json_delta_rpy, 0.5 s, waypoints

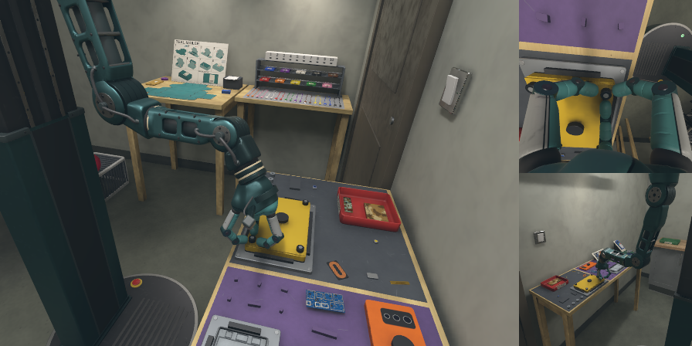R 475 -92 873, 0 -1 -100, -90 43 0, 24, tips 0 -20 136, 17 10 136, -17 10 136. Base. Camera 559 -566 1305, -14 87 -48, 98 19 6

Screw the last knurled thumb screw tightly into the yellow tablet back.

{"arm": {"position": {"x": -1.4, "y": 0.5, "z": -1.9}, "rotation": {"roll": 0.1, "pitch": 0.1, "yaw": -0.2}, "thumb": {"thumb_x": 0.0, "thumb_y": 0.3, "thumb_z": -0.8}, "index": {"index_x": 0.0, "index_y": 0.3, "index_z": -0.1}, "middle": {"middle_x": 0.6, "middle_y": -0.1, "middle_z": -0.2}}}
